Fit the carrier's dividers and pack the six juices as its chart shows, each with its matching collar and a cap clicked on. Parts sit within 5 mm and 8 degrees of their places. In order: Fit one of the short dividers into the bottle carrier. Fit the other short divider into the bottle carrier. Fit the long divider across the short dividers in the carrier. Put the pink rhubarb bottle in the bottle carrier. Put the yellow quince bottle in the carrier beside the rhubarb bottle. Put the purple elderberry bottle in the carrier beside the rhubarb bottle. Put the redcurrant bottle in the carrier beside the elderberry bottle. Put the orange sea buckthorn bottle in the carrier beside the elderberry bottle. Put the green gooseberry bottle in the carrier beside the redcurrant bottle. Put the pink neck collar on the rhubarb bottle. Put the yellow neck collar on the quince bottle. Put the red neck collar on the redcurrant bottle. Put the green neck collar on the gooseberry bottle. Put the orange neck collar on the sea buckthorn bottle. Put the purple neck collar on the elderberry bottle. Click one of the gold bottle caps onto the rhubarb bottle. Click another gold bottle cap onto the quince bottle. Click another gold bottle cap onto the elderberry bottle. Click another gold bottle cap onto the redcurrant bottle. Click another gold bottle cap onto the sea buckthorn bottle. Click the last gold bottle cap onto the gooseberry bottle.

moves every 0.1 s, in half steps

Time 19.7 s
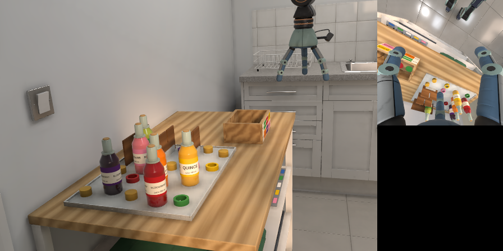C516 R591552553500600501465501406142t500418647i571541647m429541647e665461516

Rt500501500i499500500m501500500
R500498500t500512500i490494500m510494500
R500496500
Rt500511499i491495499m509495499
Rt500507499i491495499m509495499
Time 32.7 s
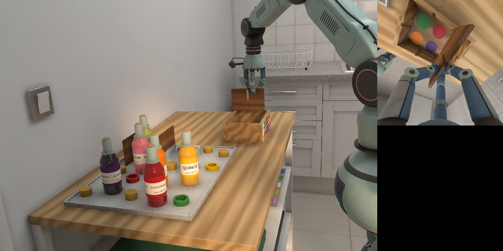C516 R562577619499600501533499595000t500489646i505505644m496505645e590483541

R502514501
R498506499
hold
hold
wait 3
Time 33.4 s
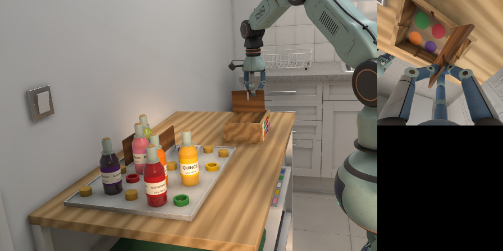C516 R562578619500600501533499594000t500489646i505505644m496505645e590484542

R501502498499500502500
R504504497
R504506497501500503500
R502508496
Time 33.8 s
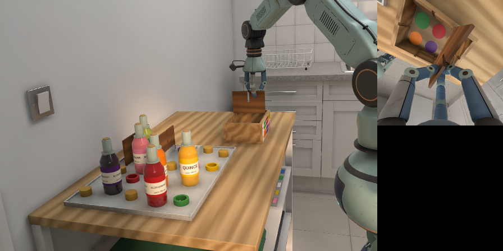C516 R562579618499600501533499594000t500489646i505505644m496505645e590483542

R501510498501500503500
R500508500
R502506501
hold
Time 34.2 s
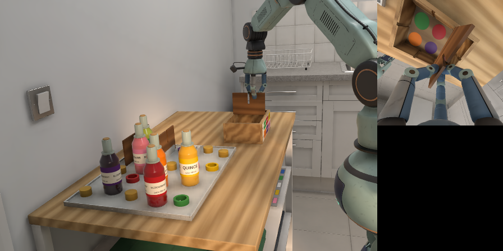C516 R562581618498600502533499594000t500489646i505505644m496505645e590483542

hold
hold
R500514500
R500528500
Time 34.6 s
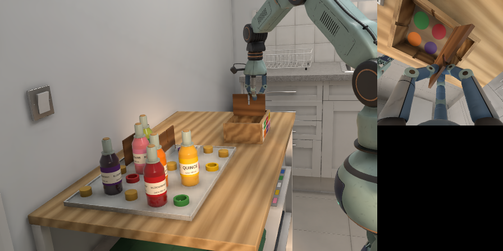C516 R562583618498600502533499594000t500489646i505505644m496505645e590484542

R500540500
R500544500
R498546499
R498546499
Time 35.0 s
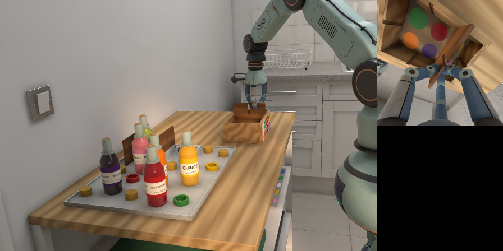C516 R562593618498600501533499594000t500489646i505505644m496505645e589487545

R500536500
R500526500
R500514500
hold
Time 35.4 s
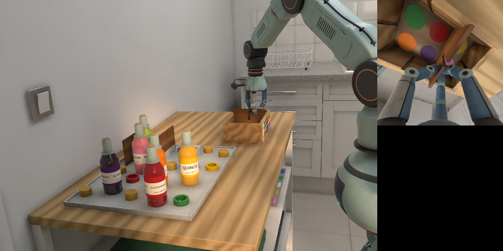C516 R562597618498600502533499594000t500489646i505505644m496505645e588490547

hold
Rt500522486i475485479m525484477
R500498500t500508496i491494494m510494494
Rt500499500i501500500m499500500
R500494500t500497500i503501500m498501500
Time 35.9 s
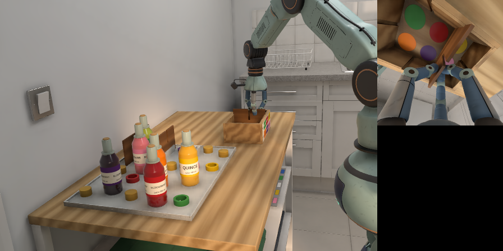C516 R562597618498600502533499594004t500487646i507506645m494506646e588490546

R500480500t500496500i504502500m496502500
R495464497t500499500i502500500m496502500
R470456483500490500500t500494500i507503501m491504500
R442460469500476500500t500496500i507503501m491503500
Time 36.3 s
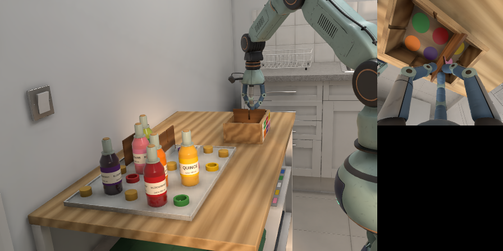C516 R558590616498600502528499596015t500482646i512508645m488509646e588487544

R426472461501470498500t500496500i507503501m493502500
R422486459501466498500m496501501
R425492463500464500500
R430494465500464500500
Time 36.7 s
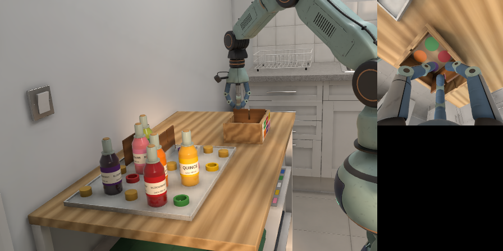C516 R541586607498600502502498600024t500480646i517510646m483510647e581485538

R433494464500464500500
R436496466500466500500
R438496467500466500500
R439496470500466500500
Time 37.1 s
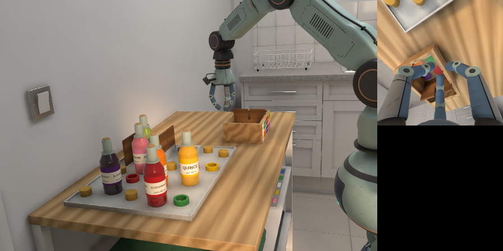C516 R527585600498600502476498597025t500480646i517510646m482510647e575486535

R441496471500464500500
R442498469500464500500
R442496469500464500500
R441496471500466500500
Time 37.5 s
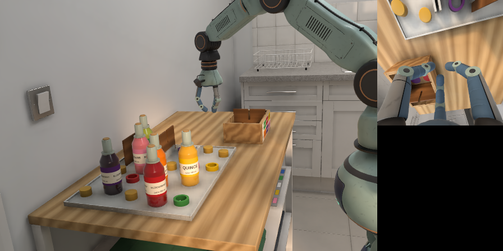C516 R514584593499600501450498587025t500480646i517510646m482510647e569488532

R441496471500466500500
R439496470500464500500
R438496467501464498500
R438496467501466498500
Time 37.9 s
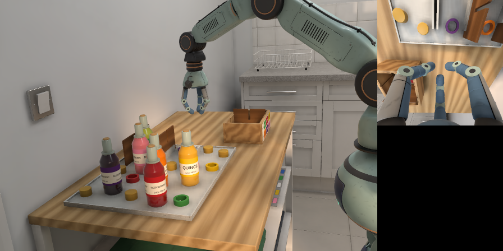C516 R501583586500600502429499571025t500480646i517510646m482510647e562492529

R435496465500466500500
R432496466500466500500
R428498464500464500500
R426500461500464500500
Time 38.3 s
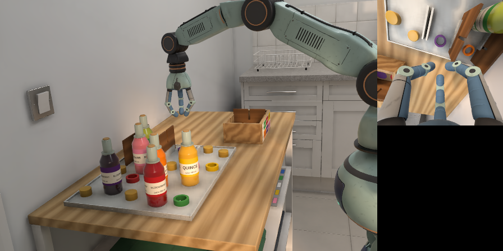C516 R485583578500600502413499549025t500480646i517510646m482510647e554499526

R426506461500468500500
R435514465500474500500
R459524480500482500500
R487526494
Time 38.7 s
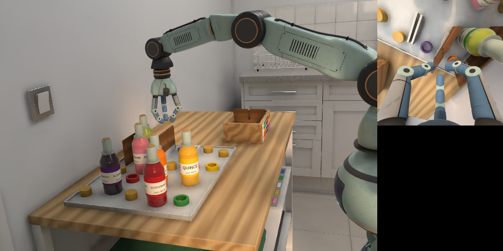C516 R474587572500600502406500534025t500480646i517510646m482510647e546511524

R500516500499498502500
hold
hold
hold
R500512500
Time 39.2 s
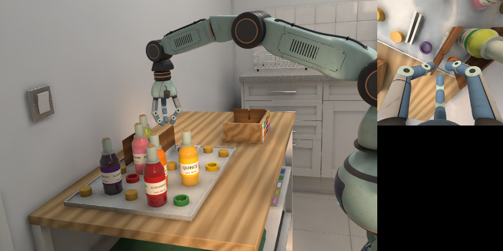C516 R474588572500600501406499533025t500480646i517510646m482510647e546511525

R500526500
R500536500
R500536500t500504501i497498501m505497500
R500530500
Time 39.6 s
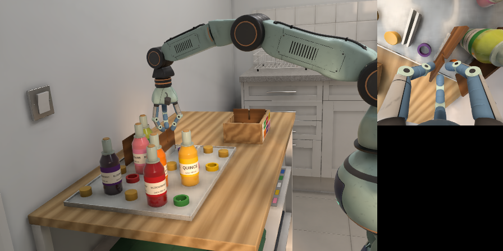C516 R474595572500600501406499533024t500481647i517510646m483510647e546513525

R503522499t500505500i496497500m505497500
R503512499t500506500i495497500m505497500
R500504500t500506500i495497500m505497500
Rt500506500i495497500m505497500
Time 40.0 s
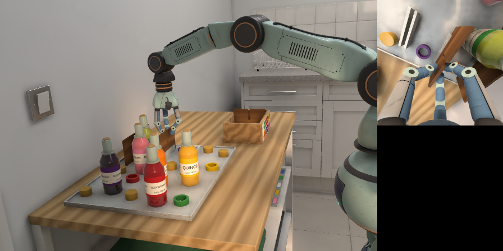C516 R474598572500600501406499533011t500487647i512507647m489507647e545514525

Rt500500499i495497499m501499499
Ri494496499
hold
Ri495496499
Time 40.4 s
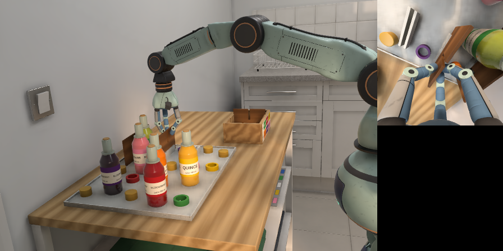C516 R474598572500600501406499533008t500486647i507505647m490506647e545514525

Rt500513494i487491491m514491492
Rt500524486i475484478m527484480
Rt500532478i468480466m534480468
hold
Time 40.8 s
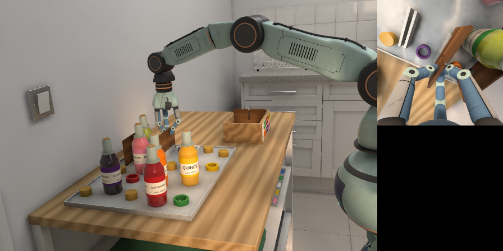C516 R474598572500600501406499533001t500488646i504504646m494504645e545514525

Rt500530479
Rt500529480
R500498500
R500482500
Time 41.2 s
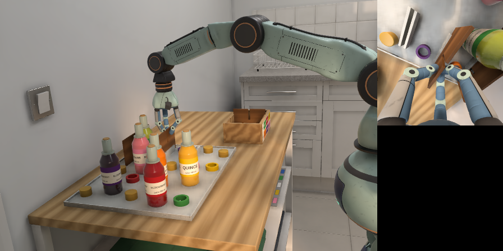C516 R474597572500600501406499533000t500489646i504504646m494504645e545514525

R502460501500502500500
R513434504500512500500
R527420509500524500500
R546430516500530500500
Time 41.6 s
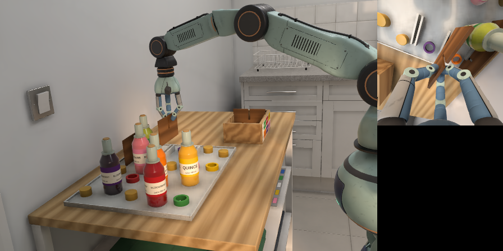C516 R478583573499600502410499544000t500489646i504504646m494504645e549506524

R560450523498534499500
R567468527498534499500
R567480527500534500500
R564488523500536500500
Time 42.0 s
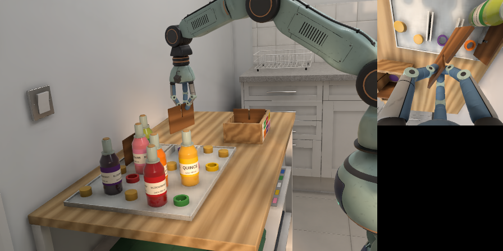C516 R493577579499600501425499566000t500489646i504504646m494504645e558494525

R563490522498536499500
R560494523498534499500
R558498522501534498500
R558498522501536498500
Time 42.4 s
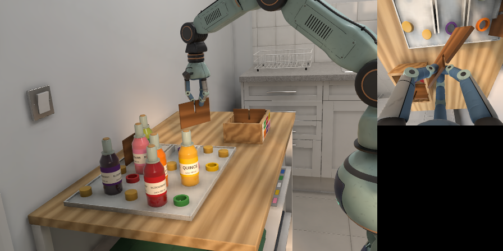C516 R506576584500600501445499584000t500489646i504504646m494504645e565487526

R558496522500534500500
R558496522500534500500
R558496522501536498500
R559498520499534497500
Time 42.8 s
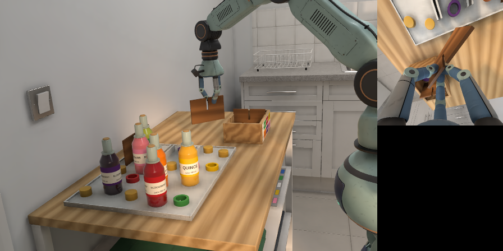C516 R519575589500600501470499595000t500489646i504504646m494504645e572482527

R558496522498534499500
R558496522500534500500
R563498522501536498500
R564496523501536498500
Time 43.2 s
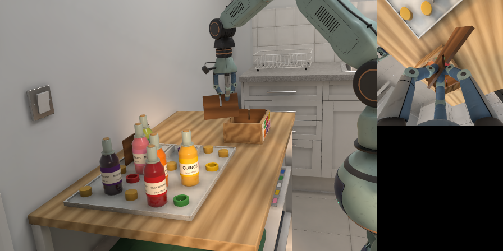C516 R533574594501600501496499600000t500489646i504504646m494504645e578478528

R565498526500534500500
R572498527500534500500
R575500528500534500500
R575504528501532498500
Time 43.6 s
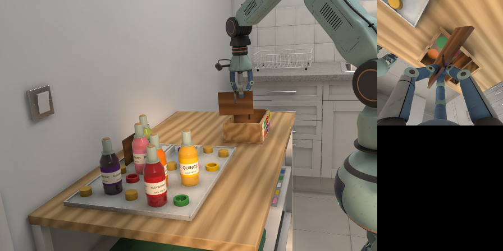C516 R548574600500600500521499598000t500489646i504504646m494504645e585476529

R572508527501530498500
R546516516501520498500
R519520507500508500500
R502516501500502500500
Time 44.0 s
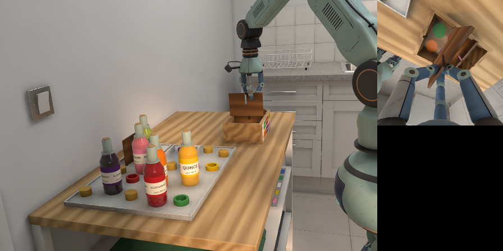C516 R557578603501600500533499594000t500489646i504504646m494504645e588475531

hold
R500502500
hold
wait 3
R500502500
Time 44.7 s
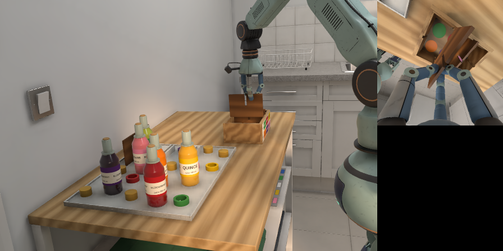C516 R556578603501600501533499594000t500489646i504504646m494504645e588476532

R500504500501500503500
R500506500500498504500
R500508500
R500510500499500502500
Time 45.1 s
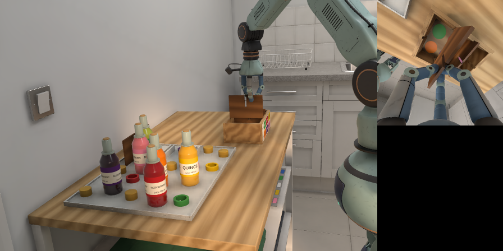C516 R556580603499600501532500595000t500489646i504504646m494504645e588476532

R500508500
R500504500
hold
hold
